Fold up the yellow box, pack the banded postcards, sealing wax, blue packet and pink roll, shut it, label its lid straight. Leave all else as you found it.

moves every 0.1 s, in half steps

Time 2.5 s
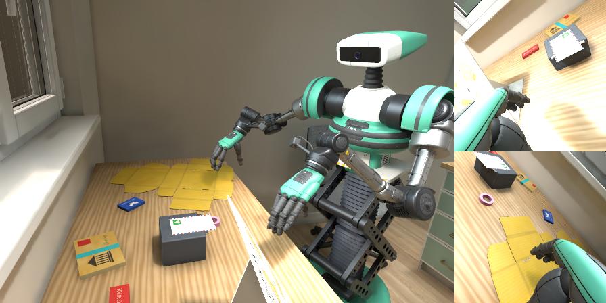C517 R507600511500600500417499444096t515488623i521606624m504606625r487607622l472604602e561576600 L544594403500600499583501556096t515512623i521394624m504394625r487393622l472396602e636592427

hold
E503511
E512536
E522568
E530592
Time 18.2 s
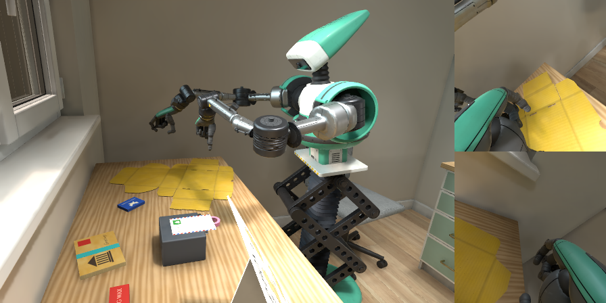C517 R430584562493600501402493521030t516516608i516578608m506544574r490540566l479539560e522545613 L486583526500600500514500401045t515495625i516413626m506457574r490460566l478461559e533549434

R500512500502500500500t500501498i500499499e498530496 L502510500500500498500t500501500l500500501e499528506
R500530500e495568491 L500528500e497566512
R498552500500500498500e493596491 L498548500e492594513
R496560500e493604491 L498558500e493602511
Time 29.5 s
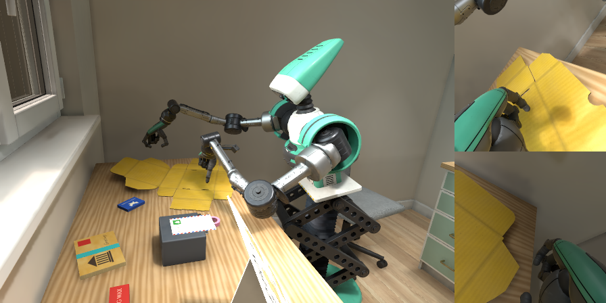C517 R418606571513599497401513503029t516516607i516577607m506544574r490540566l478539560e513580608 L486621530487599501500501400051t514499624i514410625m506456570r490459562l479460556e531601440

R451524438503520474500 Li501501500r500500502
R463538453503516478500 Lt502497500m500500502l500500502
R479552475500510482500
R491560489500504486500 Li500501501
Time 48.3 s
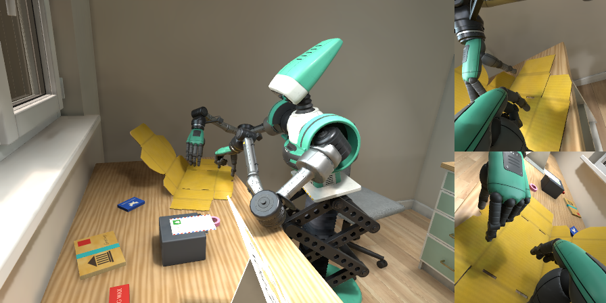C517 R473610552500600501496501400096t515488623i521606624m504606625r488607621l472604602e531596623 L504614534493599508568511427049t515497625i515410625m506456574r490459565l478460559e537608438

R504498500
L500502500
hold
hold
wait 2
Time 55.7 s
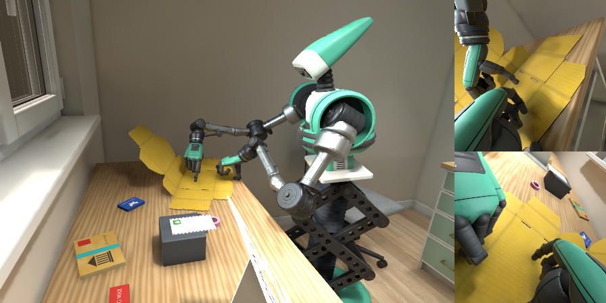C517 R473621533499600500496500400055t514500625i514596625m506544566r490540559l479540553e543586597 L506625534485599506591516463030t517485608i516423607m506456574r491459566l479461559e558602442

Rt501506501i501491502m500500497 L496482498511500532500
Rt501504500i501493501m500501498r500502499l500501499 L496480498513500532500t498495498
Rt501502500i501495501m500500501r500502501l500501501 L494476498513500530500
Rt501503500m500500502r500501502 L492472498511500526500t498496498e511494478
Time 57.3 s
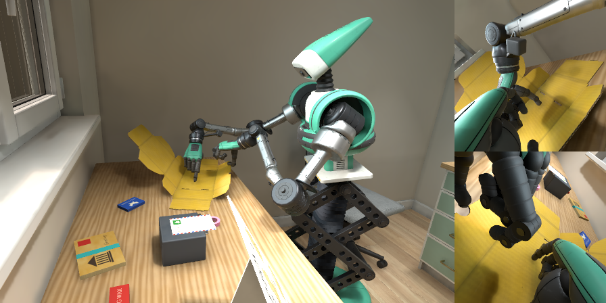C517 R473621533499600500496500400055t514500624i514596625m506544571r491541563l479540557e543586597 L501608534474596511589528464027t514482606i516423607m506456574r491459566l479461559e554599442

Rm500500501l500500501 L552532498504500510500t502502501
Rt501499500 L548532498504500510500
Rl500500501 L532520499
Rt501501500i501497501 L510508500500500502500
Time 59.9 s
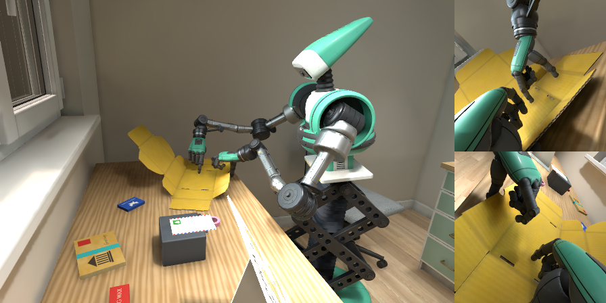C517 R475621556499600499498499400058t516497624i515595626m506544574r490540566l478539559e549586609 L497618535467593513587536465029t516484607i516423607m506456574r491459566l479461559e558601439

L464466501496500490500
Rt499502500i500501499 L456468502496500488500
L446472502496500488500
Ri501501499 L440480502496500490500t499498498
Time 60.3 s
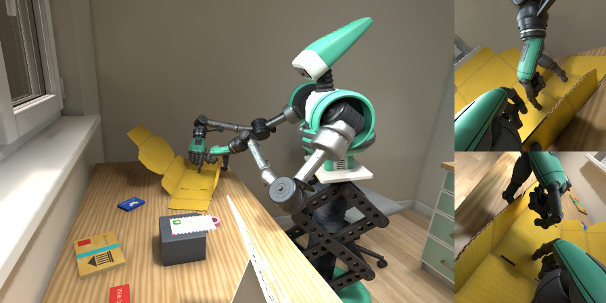C517 R475621556499600500497500400058t515497624i514596625m506544574r490540566l478539559e549586609 L491613535473596511589529465031t517485608i516423607m506456574r491459566l479461559e552598443

R502520500 L440490502498500494500e467478517
Rt499502501 L444500504t498497498
Ri502499501 L452508502t498497498
L470508501
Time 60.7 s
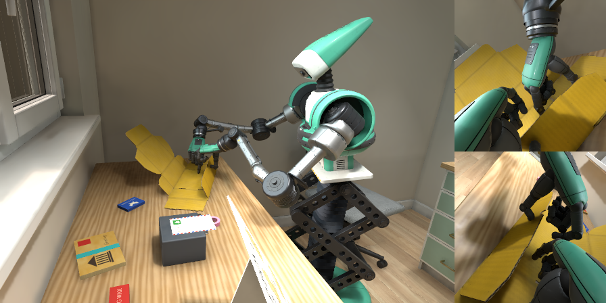C517 R475621556499600500497500400059t514497624i514597624m506544574r490540566l478539559e549586609 L480612536476597510590526464028t517483607i516423607m506456574r491459566l479461559e547595446

Ri502498502 L484506499
Ri503498501
Rt501503501i503498501
R498502500500500500500 L498502500
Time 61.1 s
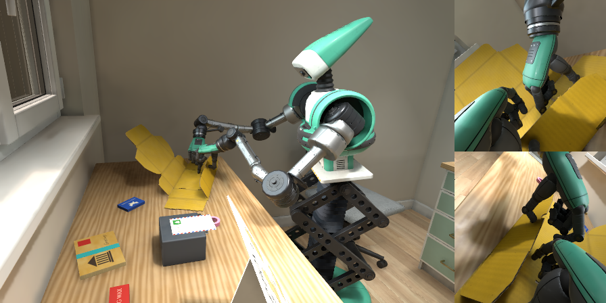C517 R475621556499600500497500400059t514497625i515597625m506544574r490540566l478539559e549586609 L479612536476596510590526464028t516482606i516423607m506456574r491459566l479461559e546595447

Lt498500499
Rt501503500i502497501
Lt499501500
Ri500498500
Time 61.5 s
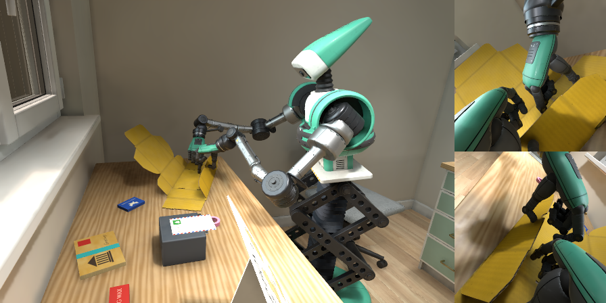C517 R474621556499600500497500400056t515499625i517596626m506544574r490540566l478539559e549586609 L479612536476596510590526464027t515482606i516423607m506456574r491459566l479461559e546595447

hold
Rt500501500i499498500 Lt500501500
R502510500500500498500i499499500 L494506498t500502500
R504520502500500496500t501501500 L490510498500500498500
R504524502t501501500i499499500 L484516499t501501500
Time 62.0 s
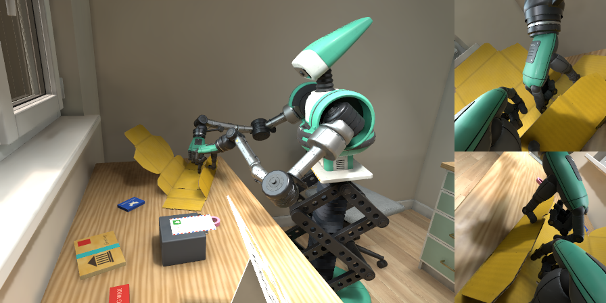C517 R475621556499600499497499400056t514498624i515595626m506544574r490540566l478539559e549586609 L478612535476597510590526464029t515483607i516423607m506456574r491459566l479461559e546595447

Rt502501500 L478518499
L482516501
Rt503501500 L488510500
hold
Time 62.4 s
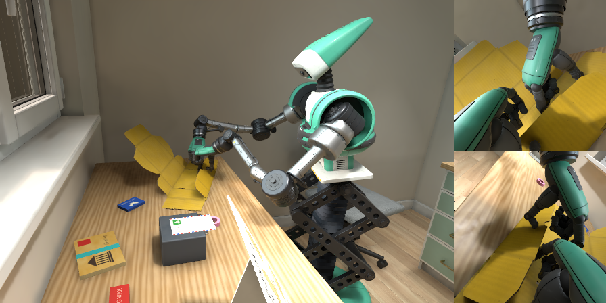C517 R475621556499600499497499400057t513498624i515595625m506544574r490540566l478539559e549586609 L476614535476597510590525464029t516484607i516423607m506456574r491459566l479461559e546595448

Rt504501500i501500500
Rt504501501 Lt499501500i500499500
L510496500t498508508i499493508
L528484499t497515515i499488517
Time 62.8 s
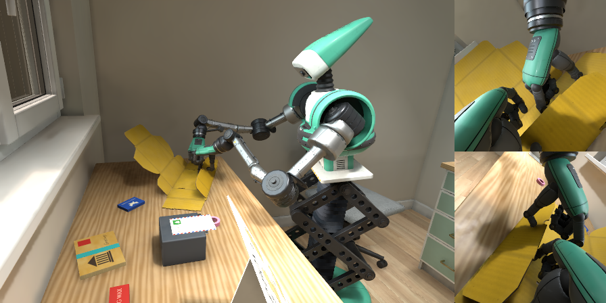C517 R475621556499600499497499400057t514498624i515595625m506544574r490540566l478539559e549586609 L476614535476597510590526465032t516486609i516421610m506456574r491459566l479461559e546595447

Rt504500500 L548480500t496518516i499486516
Rt504500500i500501500 L558484500t497512509i500492508
L570492496498500498500t498502503i500495502
Rt505500501 L580496487498500494500t502500500e519508479
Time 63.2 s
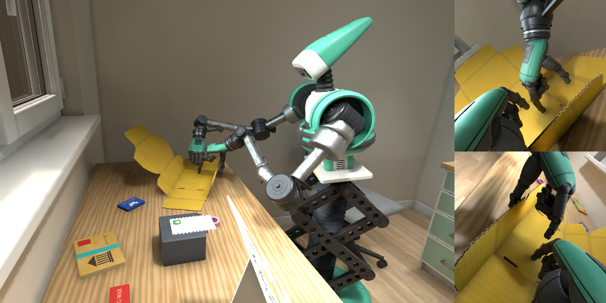C517 R475621556499600499497499400057t514498624i515595625m506544574r490540566l478539559e549586609 L490610534477597509590525464057t512502625i515405626m506456574r491459566l479461559e549597445

L567482470496496488500t502499500
L540460449495494482500t502500500
L511452428501494478500
L491462412509494478500
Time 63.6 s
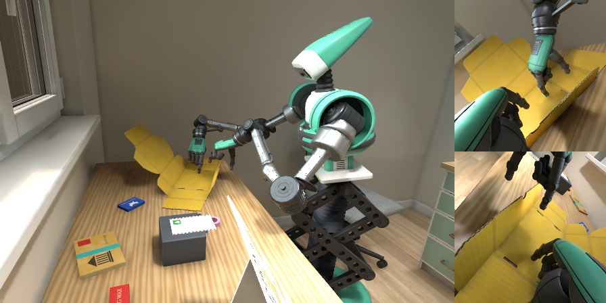C517 R475621556499600500498500400056t514498625i515595625m506544574r490540566l478539559e549586609 L498603523488599509594514468057t515502625i515404626m506456574r491459566l479461559e551595438

Rt505500500i500502500 L479474405515494479500
L475480403519494481500
Rt506500500 L474490401521494485500
Rt506499500 L476504401524496487500e565468416
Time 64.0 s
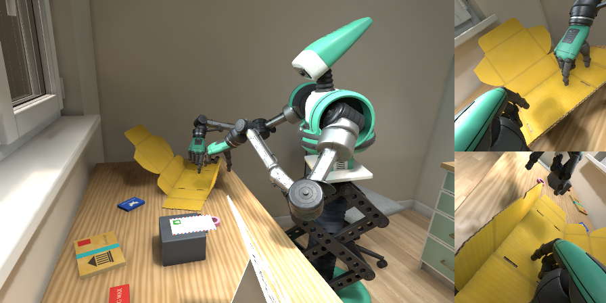C517 R474621556499600499498499400056t514498624i515595626m506544574r490540566l478539559e549586609 L494600504498597522596508473057t515502625i515404626m506456574r491459566l479461559e560591423

L481522403522498491500e577464419
L485536406520498495500
L492532434514498500500
L495518470
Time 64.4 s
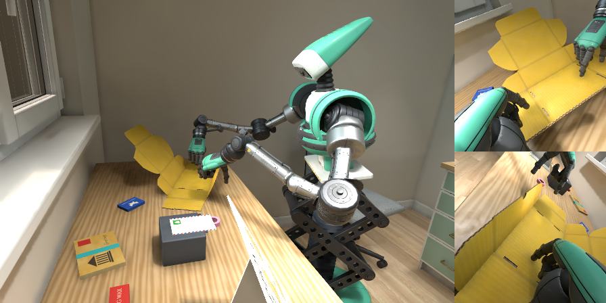C517 R475621556499600499498499400057t515498624i515595626m506544574r490540566l478539559e549585609 L492605488501594534596509475057t515502625i515404626m506456574r491459566l479461559e575584409

Ri500503500 L496504496502500500500
hold
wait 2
Ri500502499
Rt503500501
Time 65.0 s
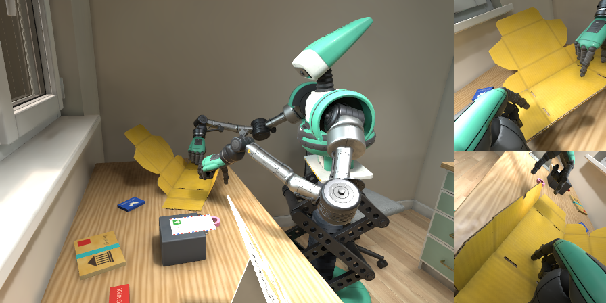C517 R475621556499600499497499400058t517497624i515596626m506544574r490540566l478539559e549586609 L492605488501594534596508475057t515502625i515404626m506456574r491459566l479461559e575584409

R502524502502500498500 L500502502
Rt502501500
hold
hold
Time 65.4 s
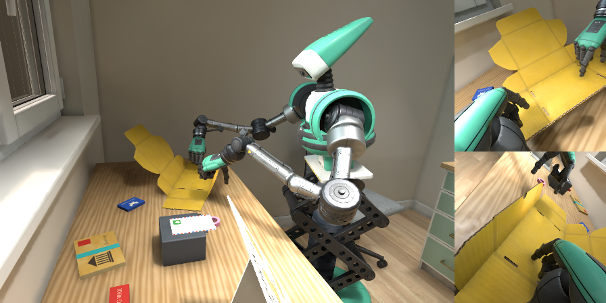C517 R475621556499600500498500400058t517497624i515596625m506544574r490540566l478539559e549585609 L493605488501594534596509475057t515502625i515404626m506456574r491459566l479461559e575584409

Rt501500500i501502499
Rt500501500 L488510498502502498500
L464534495508504498500
Ri501501500 L436550496514504496500
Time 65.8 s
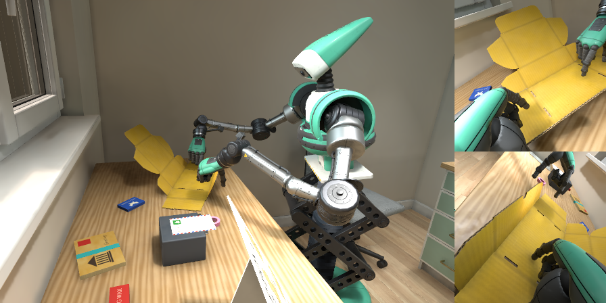C517 R475621556499600500498500400058t517497624i515597624m506544574r490540566l478539559e549585609 L488609488503593537596508473057t515502625i515404626m506456574r491459566l479461559e575585409

Rt499501500 L408534507510500496500
Ri501500501 L399510522504492496500
Rt499501501 L409496541500484494500
L436500560498480492500
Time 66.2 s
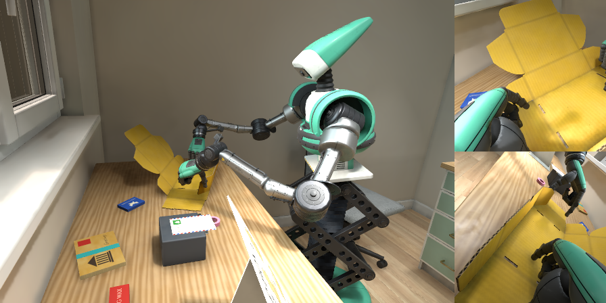C517 R475621556499600500497500400058t517497624i515596625m506544574r490540566l478539559e549586609 L471611493504591541598505479058t514503624i515404626m506456574r491459566l479461559e562590421

Rt498501501 L473502585498476490500t501499500
L501504594498478492500
L510502570500486496500t503499500
Rt497501499 L505500528
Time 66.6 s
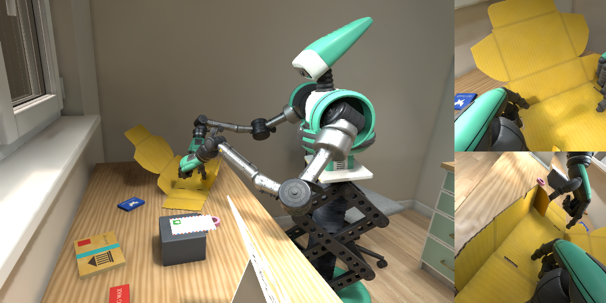C517 R475621556499600500497500400058t516498625i515596625m506544574r490540566l478539559e549586609 L470612507504591541600500491056t514502624i515404626m506456574r491459566l479461559e555594432

Rt497501499 L491502474t503500500
L480502439
Ri501500500 L473502423
Rt496502500 L469504425
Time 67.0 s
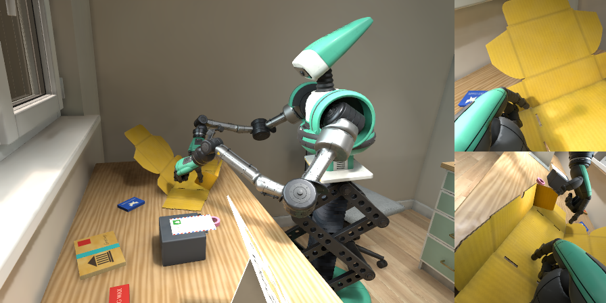C517 R475621556499600499497499400058t516497624i515597625m506544574r490540566l478539559e549586609 L467612496504591541600500491057t516502624i515404626m506456574r491459566l479461559e556592428

L468508433t499500500
L466508441
Ri501499501 L466510445
L466512447
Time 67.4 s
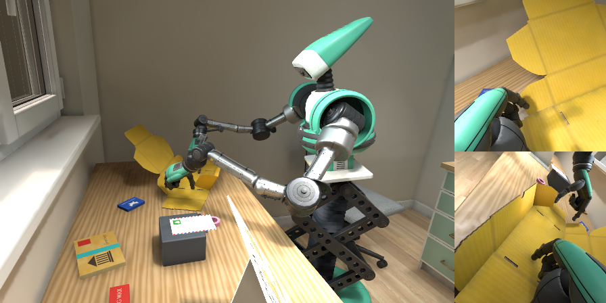C517 R475621556499600499497499400058t516497624i515597625m506544574r490540566l478539559e549586609 L460613484504591541600500491057t515502624i515404626m506456574r491459566l479461559e557590425

L464516455
L457518470498502500500
Rt496502501 L450522494500508504500
Ri502499500 L453522516500514506500
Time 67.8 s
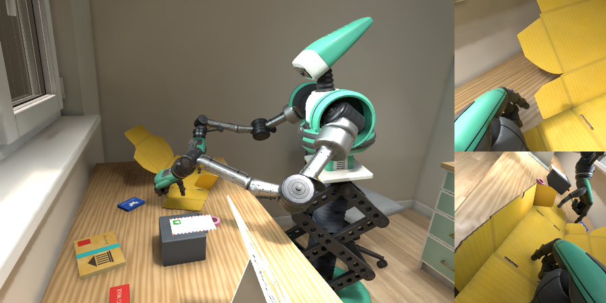C517 R475621556499600499497499400058t516497624i515596626m506544574r490540566l478539559e549586609 L452617479504591541599502487057t515502624i515404626m506456574r491459566l479461559e553589427

Rt495502501 L475516537500516508500
L506502544500516508500
Rt495503500 L539484531500514506500
L559472516500508504500
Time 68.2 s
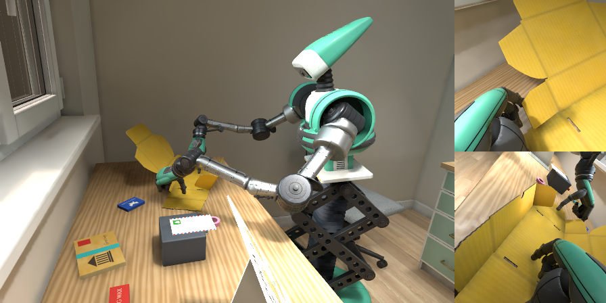C517 R475621556499600500497500400058t516497625i515596625m506544574r490540566l478539559e549586609 L453616485504591541597506478057t515502624i514403626m506456574r491459566l479461559e552590429

L561472524500500500500i501501500
Rt494503499 L552478548500494496500
L535486579500484490500
Ri502499500 L522494601500480488500i501501500
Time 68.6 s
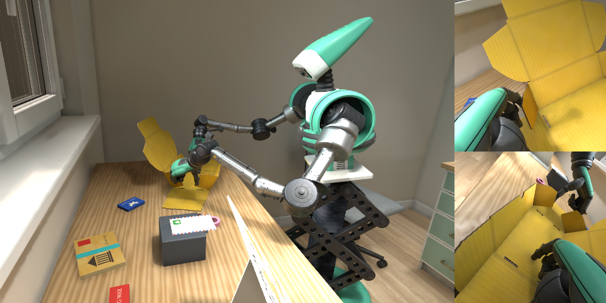C517 R475621556499600499497499400058t516497624i515596625m506544574r490540566l478539559e549586609 L465611497504591541599503484056t515502624i514404625m506456574r491459566l479461559e556592427

L510496608500482492500
L505498582500490494500t500501500e472508543
L498500506t501501500
L492502432500498498500i501500500
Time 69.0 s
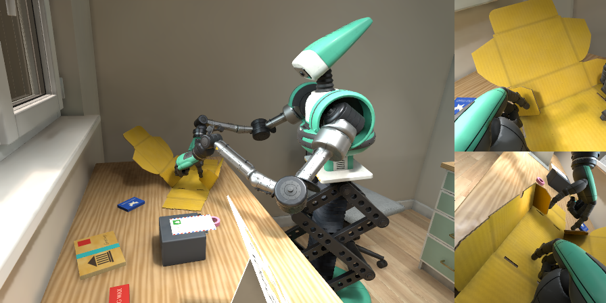C517 R475621556499600500496500400058t516497624i515597625m506544574r490540566l478539559e549586609 L466610508504591541600500491056t514502624i515405625m506456574r491459566l479461559e552593434

Ri502498501 L490502388
Rt494504501i502497501 L492502396500500500500i500499500
L494502436
hold
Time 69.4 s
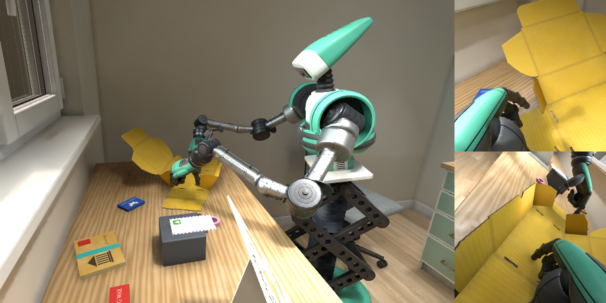C517 R475621556499600500496500400058t515497625i515596625m506544574r490540566l478539559e549586609 L465610489503591541600500491057t515502624i516404625m506456574r491459566l479461559e558591424

Rt494504500
hold
hold
L505506464494506502500t500498500i500501500
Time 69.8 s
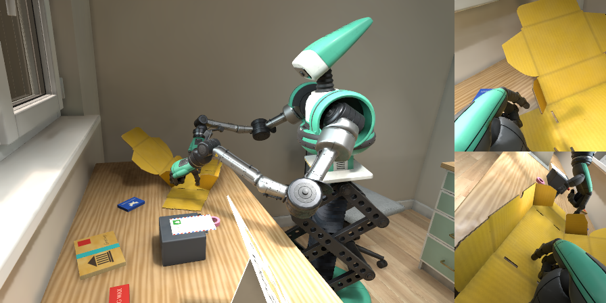C517 R475621556499600500496500400058t515497624i515596625m506544574r490540566l478539559e549586609 L465610489504591541600500491057t515502624i516404625m506456574r491459566l479461559e558590424

Rt493504500i502497501 L511512430490512504500t500494500i499507499
L507510428490522508500t500491495i499512490
L498506454492530512500t500489488i500512486
Rt495505500 L489502470492536512500t500488483i501510484
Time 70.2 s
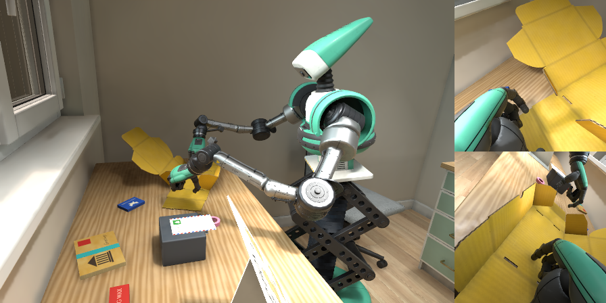C517 R475621556499600500496500400058t513497624i515596625m506544574r490540566l478539559e549586609 L467612477503594535597505477040t515492619i515418616m506456574r491459566l479461559e562587417

L487502476492536512500t500495491i501503493
L487500480493536514500t500497495i500501498
Rt498504500 L487502480493536514500t500496499i500502501m500500499r500500499
Ri501496501 L487502480492538512500t500499498i500502499m500500499
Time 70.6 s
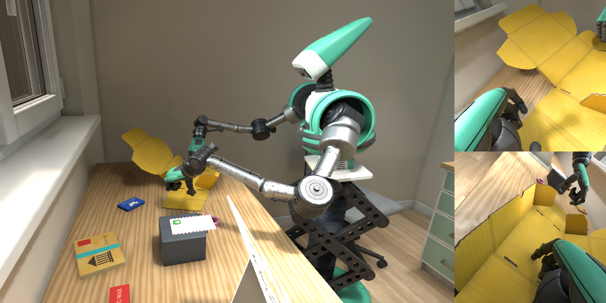C517 R475621556499600500497500400056t511499624i515596625m506544574r490540566l478539559e549586609 L465612472502596529587512453031t516485609i516422609m506456574r491459566l479461559e561585416

Rt500503501 L487502482492538512500t500499500
Rt501503501 L489502484492538512500t500496500i501505498m500500498r499500498l500500498
Rt502502501 L491504484492538512500t500500499i500499500m500500501r499500500l501500500
Rt503502501 L496504486492538510500i500498499r500500501l500500501
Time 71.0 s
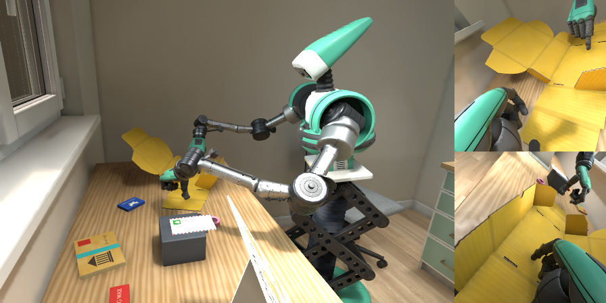C517 R475621556499600500497499400056t511499624i515596626m506544574r490540566l478539559e549586609 L463612467500597522568516428027t516482608i516424608m506456573r490460565l479461559e557584418

Rt504502501 L498506490492538508500i500497500
Rt505502501 L500508494492538508500
L500508494492538506500
Rt506502501 L502510496492538504500
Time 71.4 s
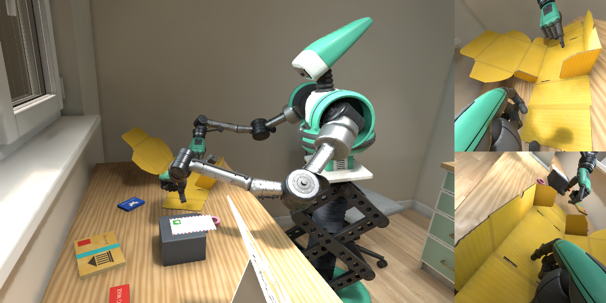C517 R474621556499600500498500400056t511498625i516596626m506544574r490540566l478539559e549586609 L463613466500598518548516414029t515484607i516423608m506456574r490459566l478461560e553583421

L504510498494540504500
Rt507501500 L506512498494540504500
Ri500497501 L504510498492540504500
Rt508501500 L504512498492538504500
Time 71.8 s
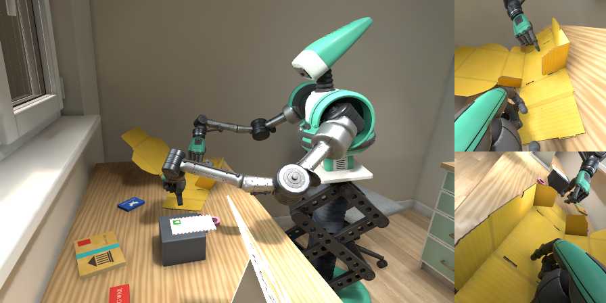C517 R474621556499600499498499400056t512498624i516596626m506544574r490540566l478539559e549586609 L465615465501599513522512403029t515484607i516423608m506456574r490459566l478461560e547581424

Rt509501500 L506510500492538504500
Ri500497500 L506512498492538502500
Rt509501501 L504510498492536502500
L502508500496524502500
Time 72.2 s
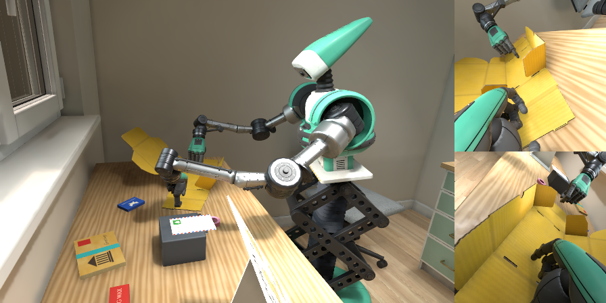C517 R474621556499600499498499400057t516497624i515596625m506544574r490540566l478539559e549586609 L466617464501600507493507400029t515484607i516423608m506456574r490459566l478461560e542578429

hold
hold
hold
Rt503502500 L494524504
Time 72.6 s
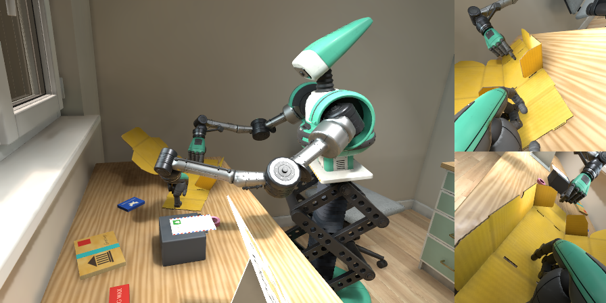C517 R474621556499600500498499400058t518497625i515596625m506544574r490540566l478539559e549586609 L466618464500600507491507401029t516484607i516423608m506456574r490459566l478461560e542578429

L490548510
Rt502503500 L492554510
Rt501503501i500497501 L496540506
L498522502
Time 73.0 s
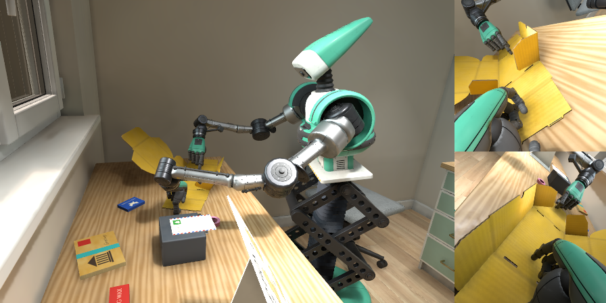C517 R475621556499600499498499400058t518497624i515596625m506544574r490540566l478539559e549586609 L465625466500600507492507401029t516483607i516423608m506456574r490459566l478461560e541579432

Rt500503501
hold
Rt500503500 Lt501500500
hold
R500528502 L500512504
R500530502t499503500i501497500 L500508508i499500500
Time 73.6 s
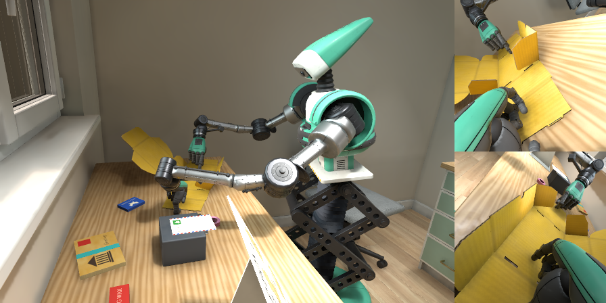C517 R475621556499600499498499400058t517497624i514596626m506544574r490540566l478539559e549586609 L465625466500600506491506401029t516483607i516423607m506456574r490459566l478461560e541579432

Ri502497500 L500506514i499500500
L499506520
Rt498504501 L499506518t501501500
L499506514
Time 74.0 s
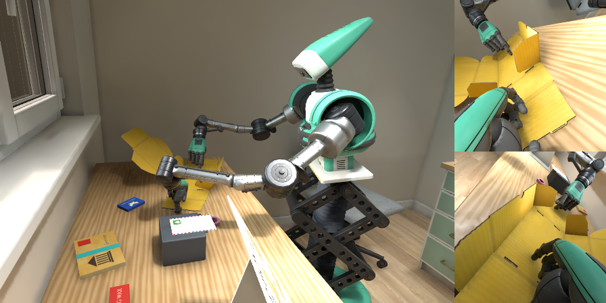C517 R475621556499600499497499400058t517497624i515596625m506544574r490540566l478539559e549586609 L466625468500600507491507401029t516483607i516423607m506456574r490459566l478461560e541580432

Rt497504501 L498506510
hold
hold
Rt496505501 Lt500499499
Le500494496
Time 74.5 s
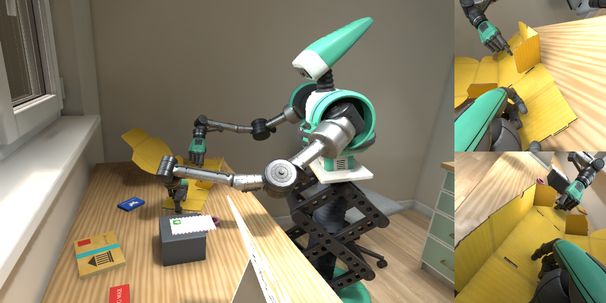C517 R475621556499600500497500400058t517497624i515596625m506544574r490540566l478539559e549586609 L466625469500600507491507401030t517484607i516423607m506456574r490459566l478461560e541580433

Lt499499499e500484488
Rt495506500 Le497476480
Ri502498501 Le495472478
Le495470478
